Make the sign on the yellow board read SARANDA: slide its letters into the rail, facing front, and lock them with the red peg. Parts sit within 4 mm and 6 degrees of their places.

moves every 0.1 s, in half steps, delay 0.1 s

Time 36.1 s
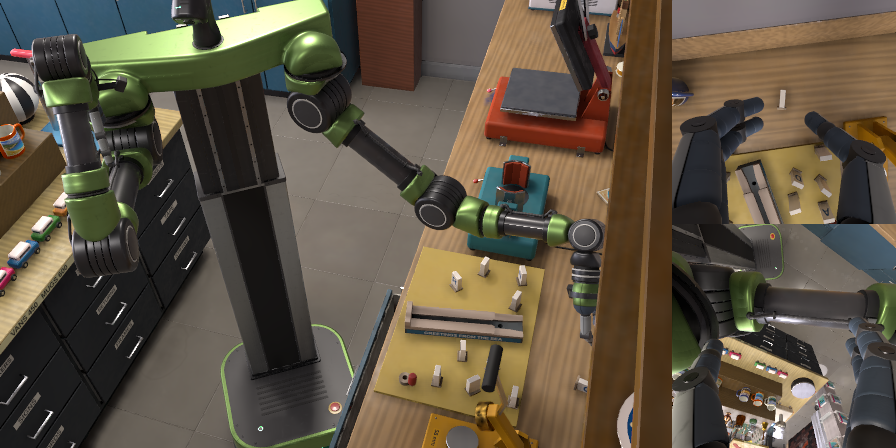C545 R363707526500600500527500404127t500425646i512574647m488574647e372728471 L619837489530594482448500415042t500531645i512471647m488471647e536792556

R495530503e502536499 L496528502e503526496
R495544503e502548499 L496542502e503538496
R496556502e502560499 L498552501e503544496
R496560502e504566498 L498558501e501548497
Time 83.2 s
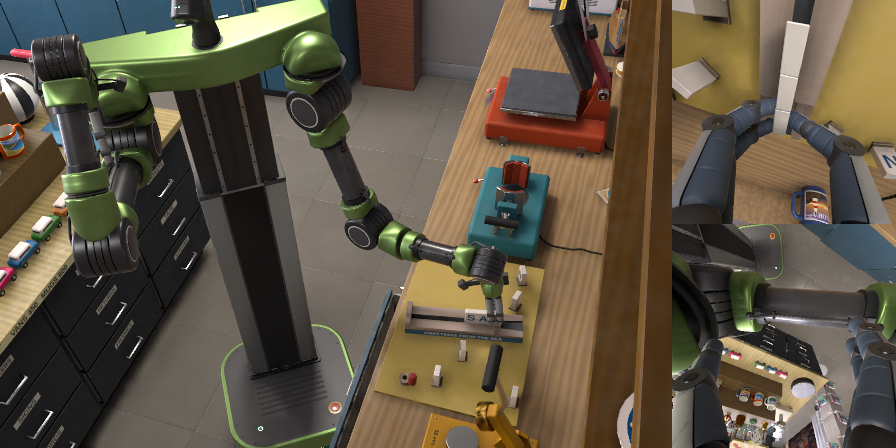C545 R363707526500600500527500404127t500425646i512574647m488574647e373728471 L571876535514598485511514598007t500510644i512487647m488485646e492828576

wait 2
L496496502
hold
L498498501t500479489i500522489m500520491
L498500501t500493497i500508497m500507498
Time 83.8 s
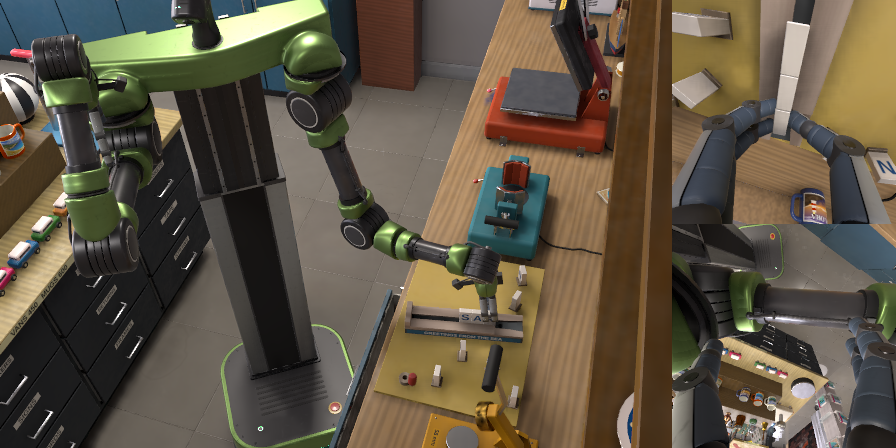C545 R363707526500600500527500404127t500425646i512574647m488574647e373728471 L568876535514598485511514598007t500510644i512487647m488485646e489829577

L498500501499498498500t500501500i500499500m500499500
L497486504497498495500t500502500i500498500m500498500
L496468502496500491500t500502500i500497500m500497500
L498452496497508493500t500503500i500496500m500496500
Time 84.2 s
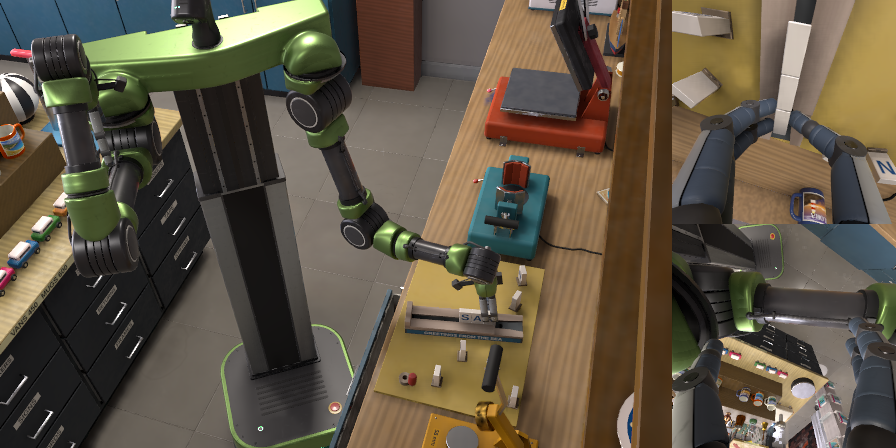C545 R363707526500600500527500404127t500425646i512574647m488574647e373728471 L568875535515598484511514598012t500513645i512485647m488483646e489829577

L501446484498518496500t500514500i500488500m500488500
L505458460503540496500t500516501i500486500m500488500
L509474436505562497500m500491500
L512488414509582496500
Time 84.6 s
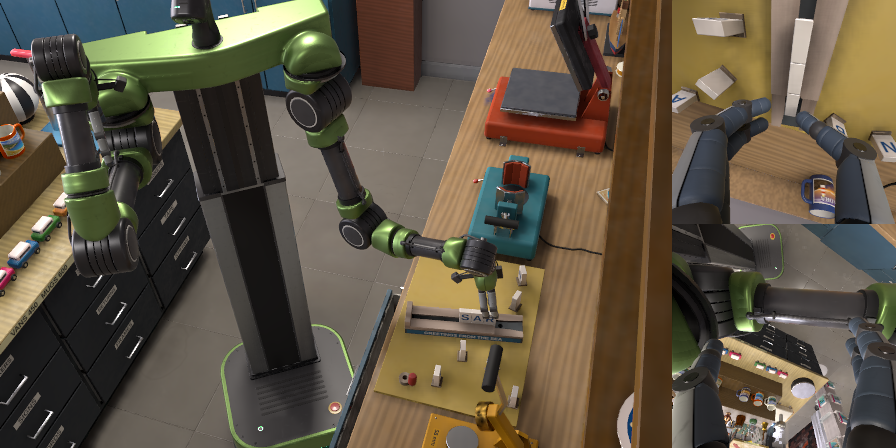C545 R363707526500600500527500404127t500425646i512574647m488574647e373728471 L568867532516597481521515597032t500524645i512476647m488474646e488829577

L514494400509592496500t500503500i500498500
L513496394505598493500
L513498394503598492500
L513498394499598489500
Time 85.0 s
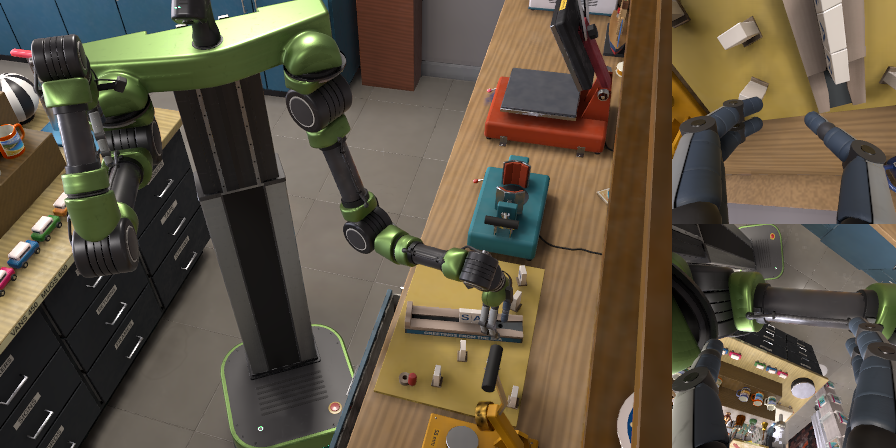C545 R363707526500600500527500404127t500425646i512574647m488574647e373728471 L571866516508598480567509574044t500531645i512470647m488470646e491827571

L515498393497598488500
L515498393495598489500
L516498395493596490500
L515504402493588490500
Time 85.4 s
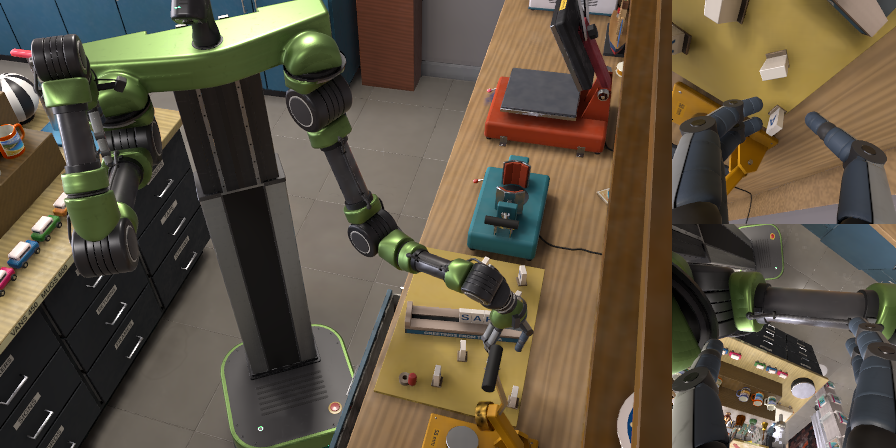C545 R363707526500600500527500404127t500425646i512574647m488574647e373728471 L573866497500597477597505523044t500531645i512470647m488470646e495825566

L512510414492576493500
L509516440493554495500
L505518464495532498500
hold
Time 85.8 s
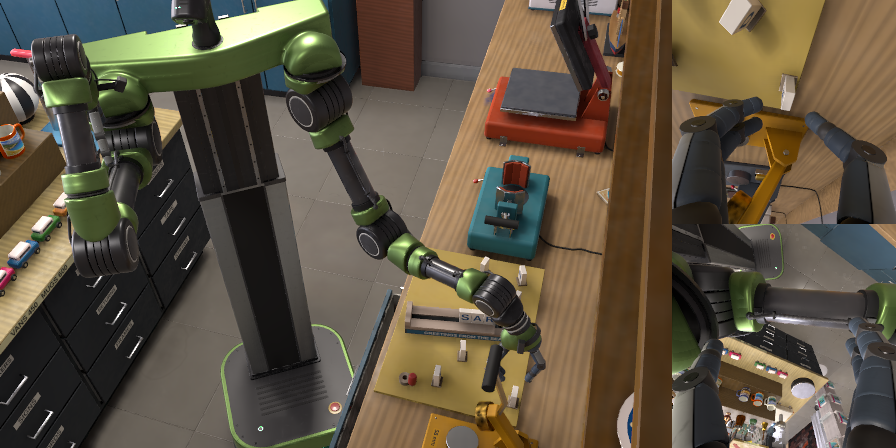C545 R363707526500600500527500404127t500425646i512574647m488574647e373728471 L575868481493597476597501476044t500531645i512470647m488470646e500821560

hold
L498500501497502499500
hold
hold
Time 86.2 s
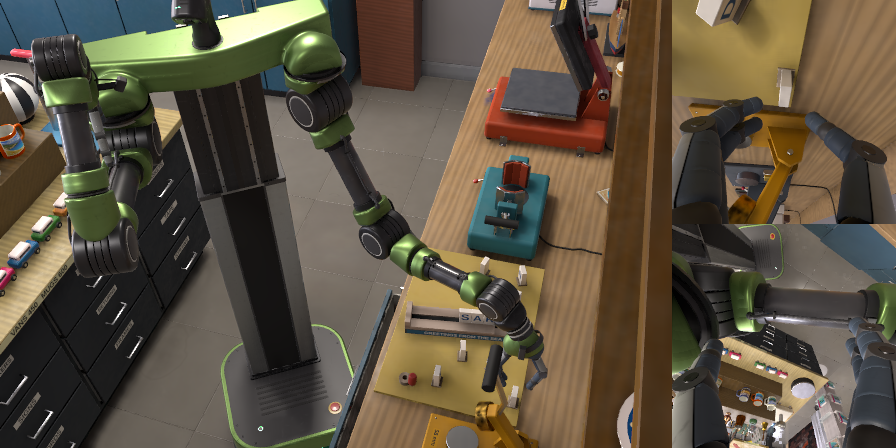C545 R363707526500600500527500404127t500425646i512574647m488574647e373728471 L575870479492597475595500470044t500531645i512470647m488470646e501820559

L498516501500500500500t500496500i500505500m500504500
L496534502t500495500i500506500m500505500
L496546502
L497548504t500495500i500506500m500504500
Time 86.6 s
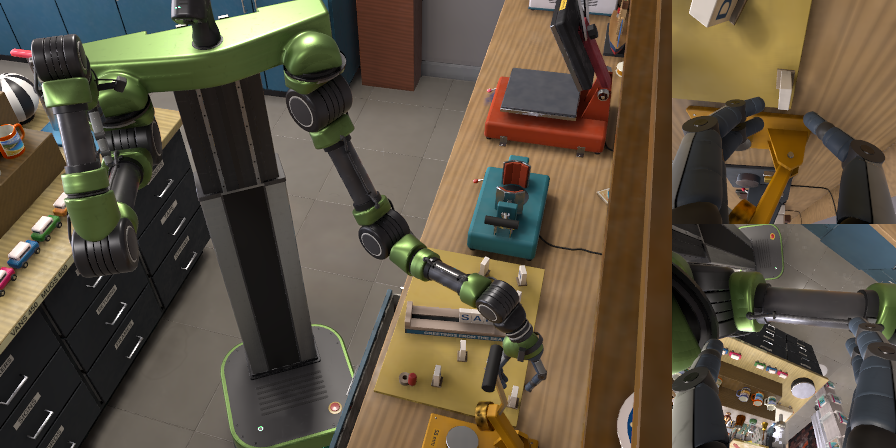C545 R363707526500600500527500404127t500425646i512574647m488574647e373728471 L575872479492596475595500469038t500528645i512473647m488473646e501820559

L499538503500502500500t500495500i500506500m500504500
L499528503i500506500m500504500
Lt500495500i500506499m500504500
Lt500495500i500506499m500504500
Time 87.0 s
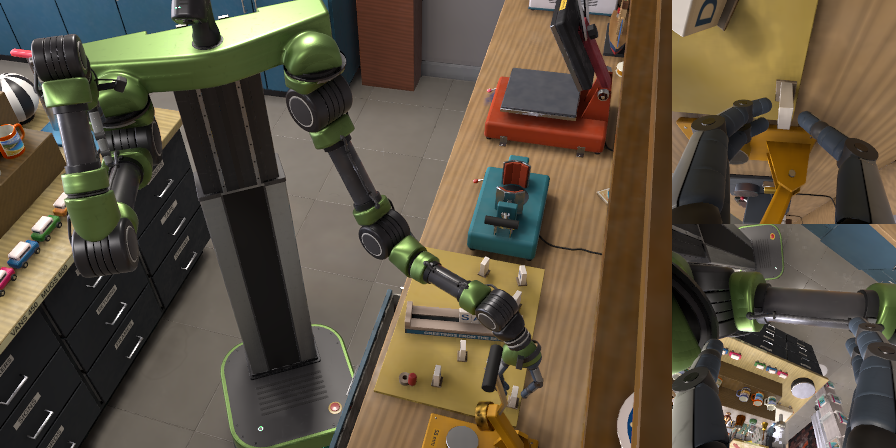C545 R363707526500600500527500404127t500425646i512574647m488574647e373728471 L575880479492597475595500468027t500523645i512480647m488477646e501820559

Li500505500m500504500
Lt500495500i500504500m500504500
Lt500496500i500504500m500504500
Lt500495500i500505500m500504500
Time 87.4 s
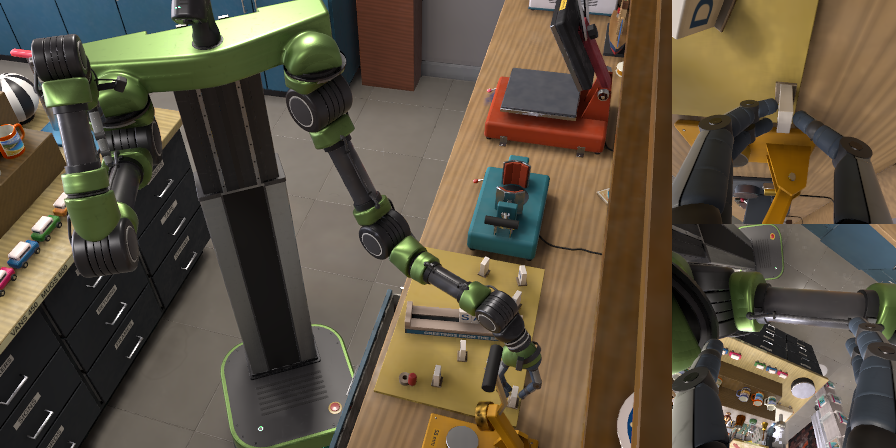C545 R363707526500600500527500404127t500425646i512574647m488574647e373728471 L575881479492597475595500468017t500518645i512486647m488482646e501820559

Lt500495500i500505500m500504500
L499496503t500501500i500499500m500504500
L499484503500498500500t500494497i500505497m500504498
L500466509500494500500t500481490i500515493m500514494
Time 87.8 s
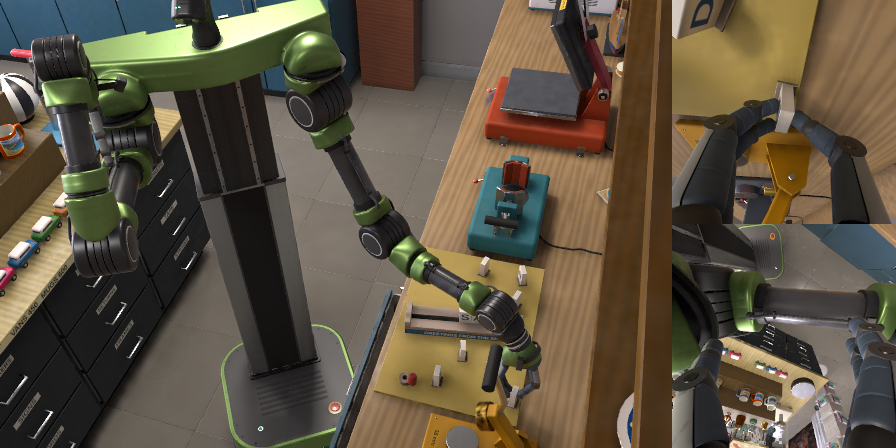C545 R363707526500600500527500404127t500425646i512574647m488574647e373728471 L575880479492597475595500468012t500515646i512488647m488485647e501820559

L505446524500478500500t500470482i500524488m500521489
L512436548501460502500t500469481i500526486m500524488
L521446572502436504500i500527486
L527462592501418506500t500472483
